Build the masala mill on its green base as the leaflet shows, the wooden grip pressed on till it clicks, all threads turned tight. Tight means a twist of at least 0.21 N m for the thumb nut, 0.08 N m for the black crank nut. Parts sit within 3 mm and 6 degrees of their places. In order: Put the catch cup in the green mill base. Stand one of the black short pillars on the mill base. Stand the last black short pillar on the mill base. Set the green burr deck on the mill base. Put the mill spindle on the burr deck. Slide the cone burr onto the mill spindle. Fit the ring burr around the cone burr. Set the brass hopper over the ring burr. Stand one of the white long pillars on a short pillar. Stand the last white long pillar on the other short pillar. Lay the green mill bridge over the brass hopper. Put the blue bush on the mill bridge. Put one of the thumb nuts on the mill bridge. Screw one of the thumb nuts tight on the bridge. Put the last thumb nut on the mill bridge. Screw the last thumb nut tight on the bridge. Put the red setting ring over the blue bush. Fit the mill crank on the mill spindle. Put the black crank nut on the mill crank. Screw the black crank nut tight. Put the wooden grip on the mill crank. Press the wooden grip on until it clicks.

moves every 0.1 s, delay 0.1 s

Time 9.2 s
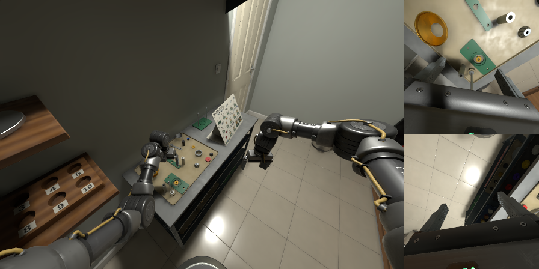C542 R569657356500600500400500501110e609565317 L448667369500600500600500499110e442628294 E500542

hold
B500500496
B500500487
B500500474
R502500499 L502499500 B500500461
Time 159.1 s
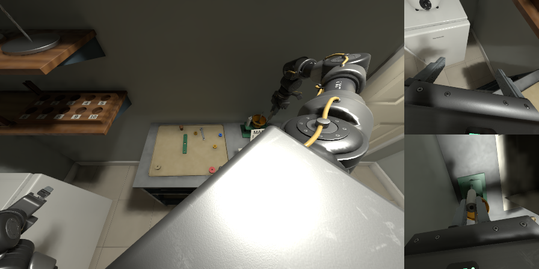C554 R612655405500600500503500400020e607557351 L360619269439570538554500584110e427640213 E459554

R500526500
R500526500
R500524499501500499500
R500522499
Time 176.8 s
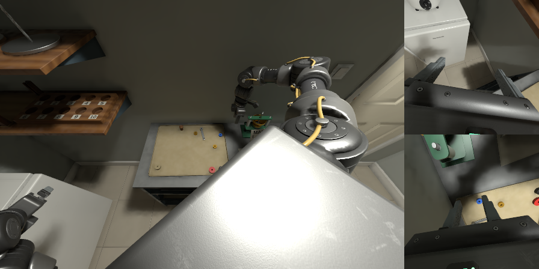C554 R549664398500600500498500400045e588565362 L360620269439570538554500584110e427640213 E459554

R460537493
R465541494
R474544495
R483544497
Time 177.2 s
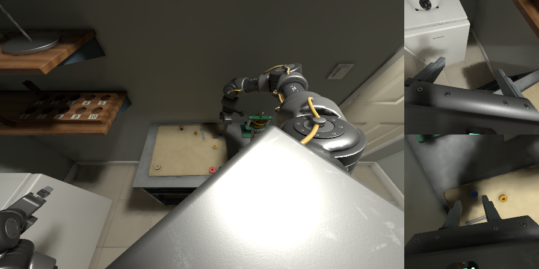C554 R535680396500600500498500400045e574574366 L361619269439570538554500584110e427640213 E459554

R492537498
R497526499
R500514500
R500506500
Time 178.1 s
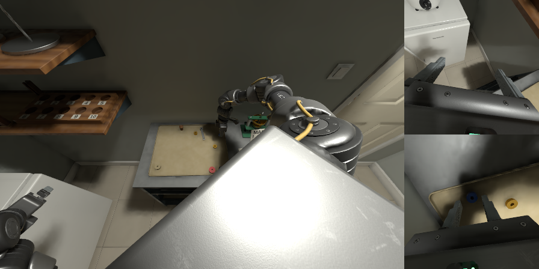C554 R532692395500600500498500400045e567582365 L361619269439570538554500584110e427640213 E459554

R500514499
R500513499
R500510500
hold
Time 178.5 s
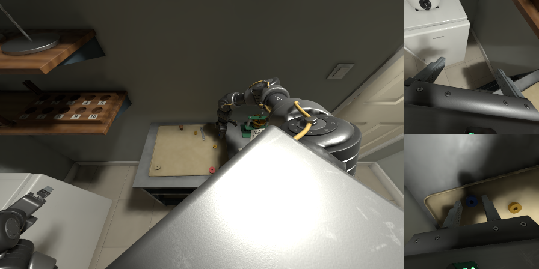C554 R532697395500600500498500400045e565586364 L361619269439570538554500584110e427640213 E459554

hold
R500500499
R500500499500500500469
hold
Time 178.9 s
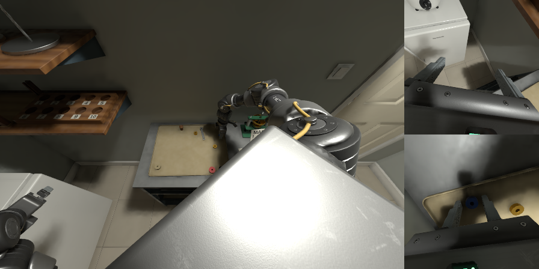C554 R532698395500600500498500400045e565586364 L360619269439570538554500584110e427640213 E459554

hold
hold
hold
hold
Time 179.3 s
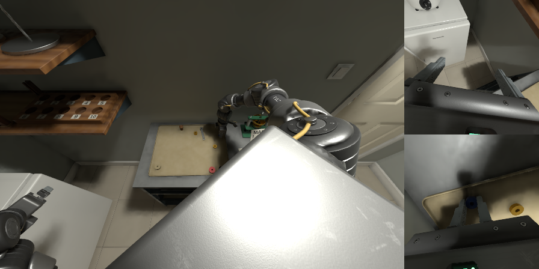C554 R532698395500600500498500400023e565586364 L360619269439570538554500584110e427640213 E459554

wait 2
R500493500
R501484500
R508471502
R516461503
R526454505
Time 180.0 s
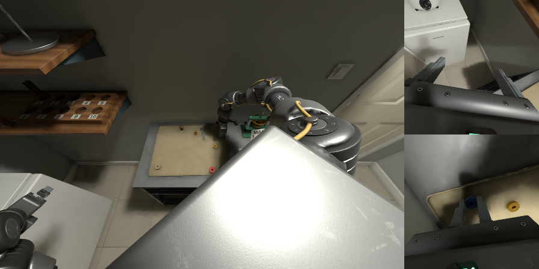C554 R534691395500600500498500400023e572579365 L361619269439570538554500584110e427640213 E459554

R532453505e536466497
R537453506e535467495
R538454506e535469491
R539456506
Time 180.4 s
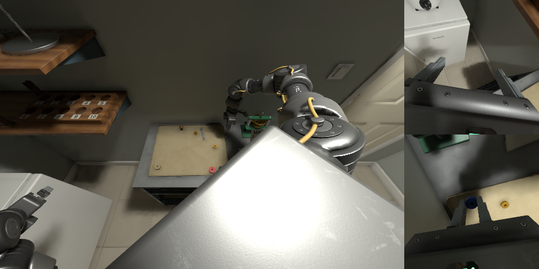C554 R547672398500600500498500400023e586567363 L360619269439569538554500584110e427640213 E459554

R542459507
R546462508
R548466508
R551470508
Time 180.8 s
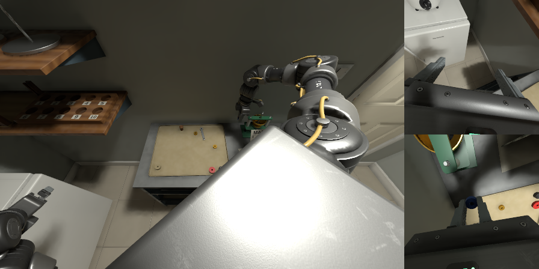C554 R564656401499600500499500400023e599558357 L360620269439569538554500584110e427641213 E459554

R552474509
R550478509
R547483508
R535489506
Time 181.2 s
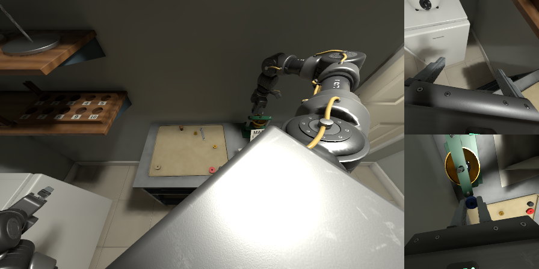C554 R587646404499600500498500400023e606554351 L360620269439569538554500584110e427641213 E459554

R523493504
R510496502
hold
R500500500
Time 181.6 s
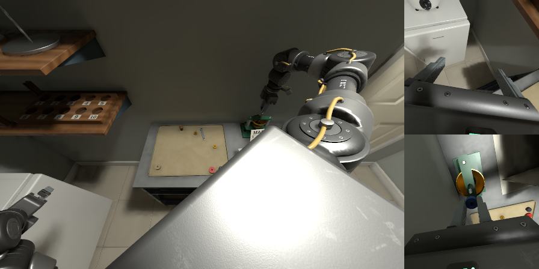C554 R593644405499600500498500400023e607554350 L360620269439570538554500584110e427641213 E459554

hold
hold
hold
R503500500
R507501499
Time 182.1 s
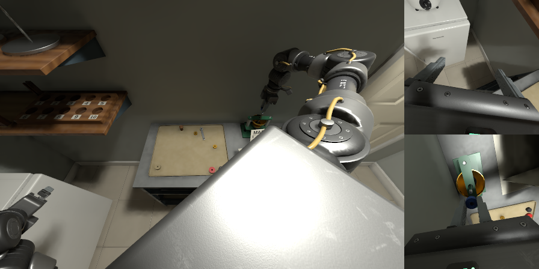C554 R593644405500600500498500400023e607554350 L360620269439570538554500584110e427641213 E459554

R508505499
R506508499
R503509500
R501509500
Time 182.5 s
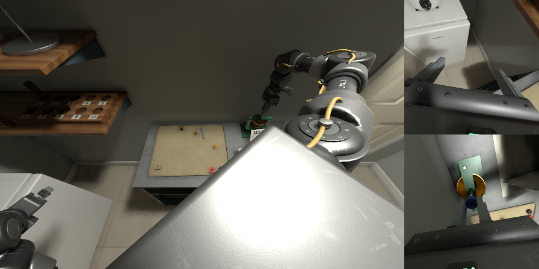C554 R596647405499600500498500400023e607554350 L360620269439569538554500584110e427641213 E459554

R500510500
R500512500
R500516500
R499521500
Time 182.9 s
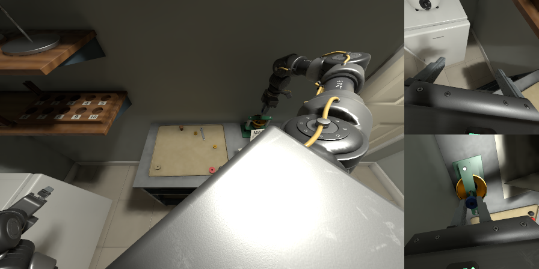C554 R596652405500600500498500400023e606556351 L361620269439570538554500584110e427641213 E459554

R499523501
R500521500
R500516500
R499511500
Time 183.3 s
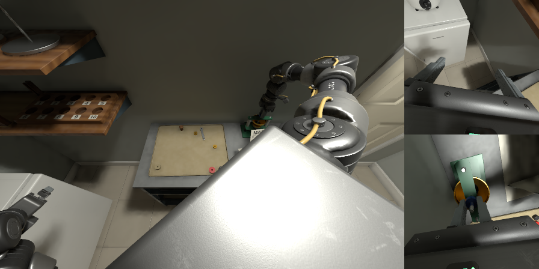C554 R596660405500600500498500400023e604559353 L361620269439570538554500584110e427641213 E459554

R500507500
R500506500
hold
hold
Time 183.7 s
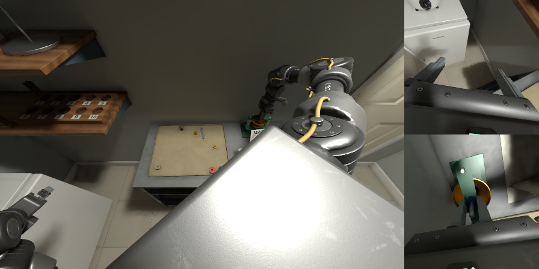C554 R596663405500600500498500400023e603560354 L360620269439570538554500584110e427641213 E459554

hold
R500500500500500500515
hold
hold
hold
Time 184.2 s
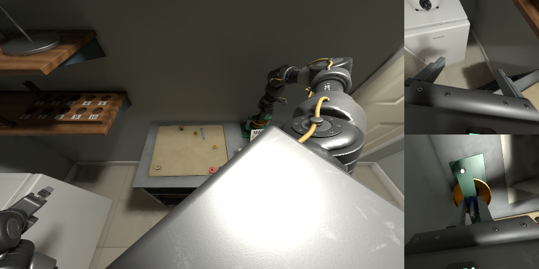C554 R596663405500600500498500400038e602561354 L360620269439570538554500584110e427641213 E459554

R499498500
R499493499
R496487499500499500500
R483483499500496500500
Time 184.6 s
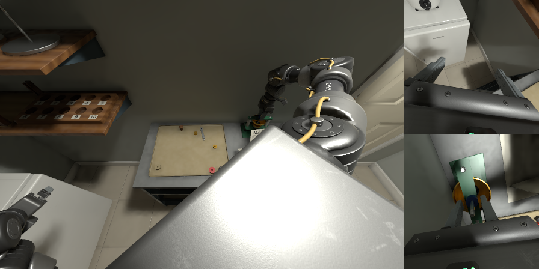C554 R595660405500600500499500400038e603559353 L360620269439570538554500584110e427641213 E459554

R467483498500492500500
R453491497500488500500
R444499497500486500503e484501512
R440504497500485500500e477503517
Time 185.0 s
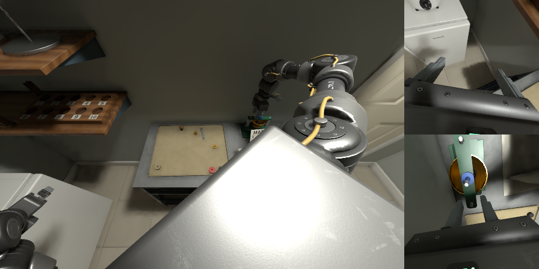C554 R579656405500600500513500401038e601558355 L360620269439569538554500584110e426641213 E459554

R439505498500484500500
R441509497500484500500
R441512496500484500500
R443516496500485500500
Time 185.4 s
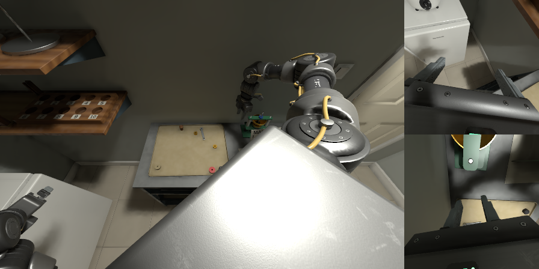C554 R552660403500600500537500407041e589561362 L360619269439570538554500584110e427640213 E459554

R443518497500485500500
R443522497500484500503
R444523497500484500500
R445525497500484500500
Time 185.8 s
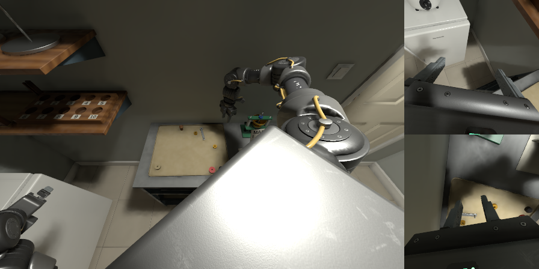C554 R533667402500600500554500416044e572567368 L361619269439570538554500584110e427640213 E459554

R446526497500485500500
R447527497500485500500
R448528497500485500500
R447529497501484501500
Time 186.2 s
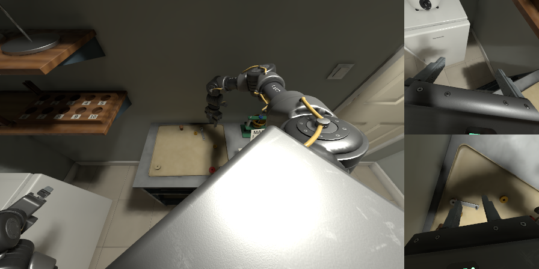C554 R512678401500600499570499429044e551576370 L361619269439570538554500584110e427640213 E459554

R448529497501485501503
R452528497501486500500
R457526497500487500500
R468519498500490500500
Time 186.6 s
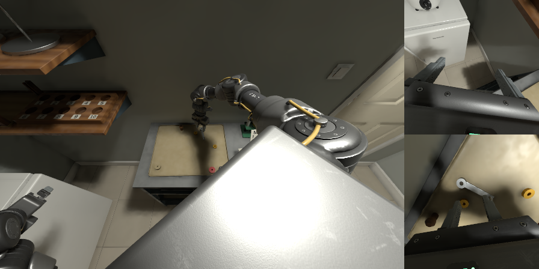C554 R492689400500600500583500444047e528584365 L361619269439570538554500584110e427640213 E459554

R480512499501494500500
R491505500
hold
hold
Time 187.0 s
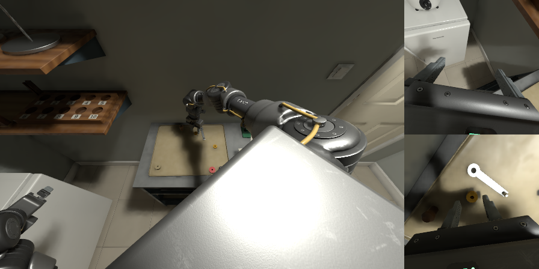C554 R487693400500600500586500449047e520587362 L361619269439570538554500584110e427640213 E459554

R501500501
hold
hold
R500503500
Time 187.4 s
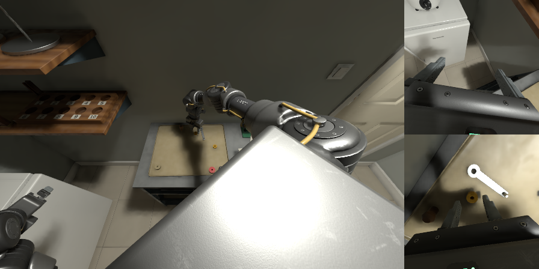C554 R487693400500600500586500448047e520587362 L361619269439570538554500584110e427640213 E459554

R501507500
R501512500
R501515500
R500515499
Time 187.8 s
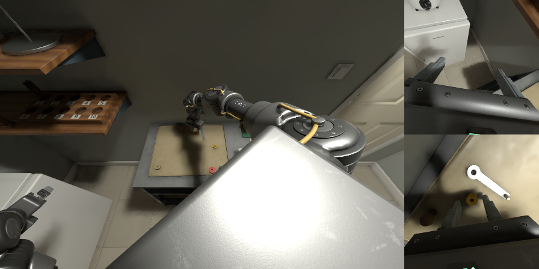C554 R487697400500600500586500448047e516591359 L360619269439570538554500584110e427640213 E459554

R500510499
R500505500500500500500
hold
hold
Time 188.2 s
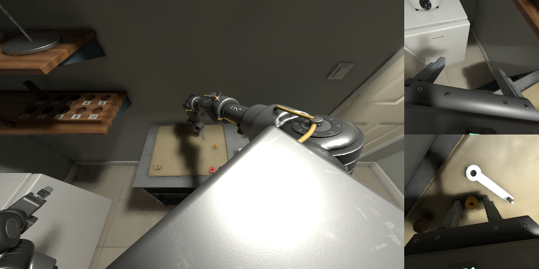C554 R487700400500600500586500448047e513594356 L361619269439570538554500584110e427640213 E459554

R500500500
R500500500500500500468
hold
hold
hold
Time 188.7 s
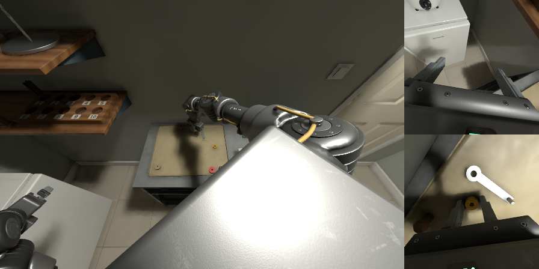C554 R487700400500600500586500448027e513594356 L361619269439570538554500584110e427640213 E459554

hold
hold
R500494500
R502487500
R512476501
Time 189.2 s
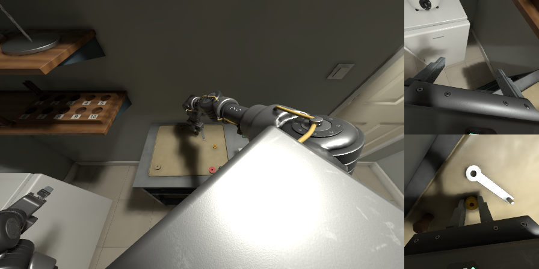C554 R487698400500600500586500448026e516592358 L361619269439570538554500584110e427640213 E459554

R524470500499501500500e551470527
R538469502500502501500e560470526
R548474501499503500500
R553477501499503500500
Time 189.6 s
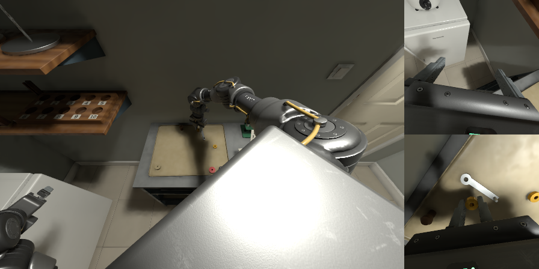C554 R498688400500600501585500447026e538581368 L360620269439570538554500584110e427640213 E459554

R553478502499503500500
R553478502500503500500
R553478502500503500500
R554478501500503500500
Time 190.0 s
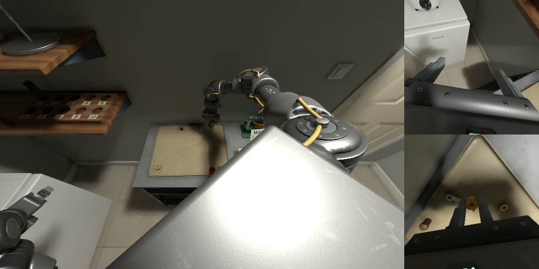C554 R519679401500600500582500443026e560573369 L361620269439570538554500584110e427641213 E459554

R553478502500503500500
R553478502500503500500
R552478502499503500500
R552478501499503500500
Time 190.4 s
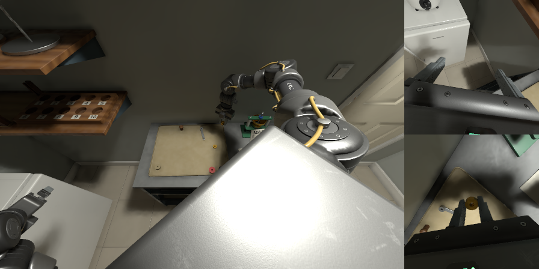C554 R540671402500600500580501440026e579566366 L360620269439570538554500584110e427641213 E459554

R553478502500503500500
R554477502500503500500
R552478501500503500500
R547480501
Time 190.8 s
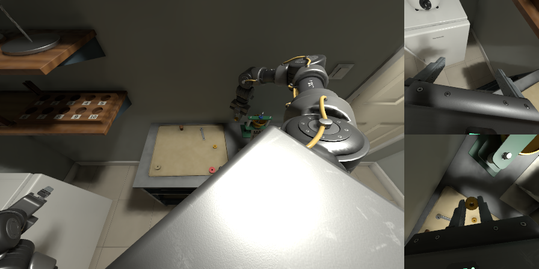C554 R561662403499600500578500437026e594560360 L360620269439570538554500584110e427640213 E459554

R542482502500502500500
R532486502500502500500
R522491501
R510496500
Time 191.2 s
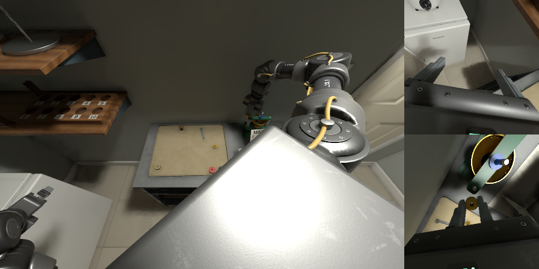C554 R576655403499600500576501435026e601557355 L360620269439569538554500584110e427641213 E459554

hold
hold
hold
hold
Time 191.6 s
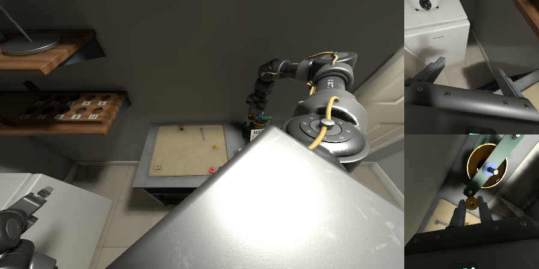C554 R578655403499600500576501435026e602557355 L361620269439570538554500584110e427640213 E459554

hold
R499500500
hold
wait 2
R502500502
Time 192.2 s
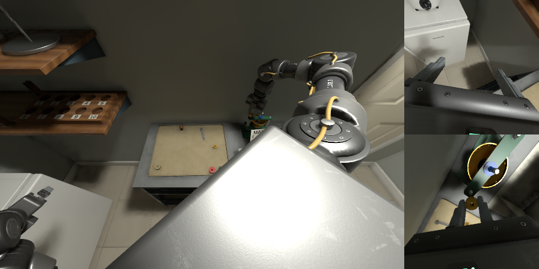C554 R578655403499600500576500435026e601557355 L360620269439570538554500584110e427640213 E459554

R504501504
R506504506
R506506506500500499500
R504507504
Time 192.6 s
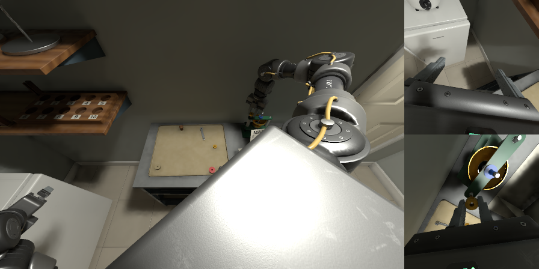C554 R579656405499600500576500435026e600558356 L360620269439570538554500584110e427640213 E459554

R501507502
R500507500
R500507499
R500507500
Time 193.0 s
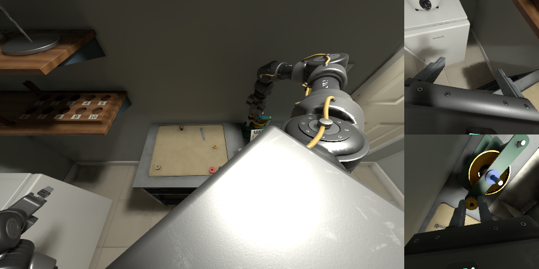C554 R580659406500600500576500435026e599559356 L361620269439570538554500584110e427640213 E459554

R500507500500504500500
R500504500500522500500
R500502500500542500500e500500499
R500502500500554500500
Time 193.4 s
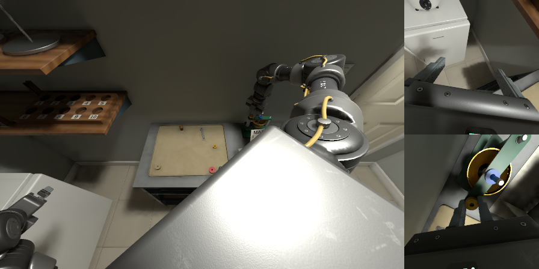C553 R580661406500600500563500422026e598560357 L361620269439570538554500584110e427641213 E459554

R500502501500557500500
R500502501500557500500
R500502501500558500500
R500502501500558500500
